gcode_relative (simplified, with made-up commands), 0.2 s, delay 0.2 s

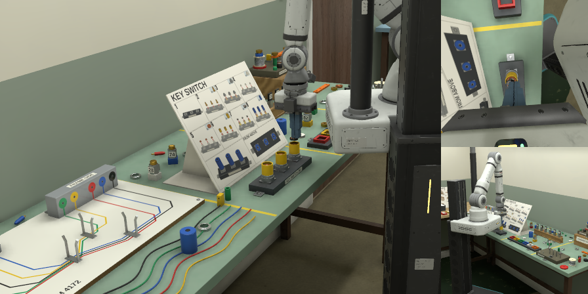R 87 307 103, 0 -1 -100, -46 -89 1, 1. Base. Camera -1545 358 683, 93 10 -35, 8 -99 -6

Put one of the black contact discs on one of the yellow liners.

G91 G1 X0.5 Y0.3 Z-4.6 A0.0 B0.0 C0.0 S0.2
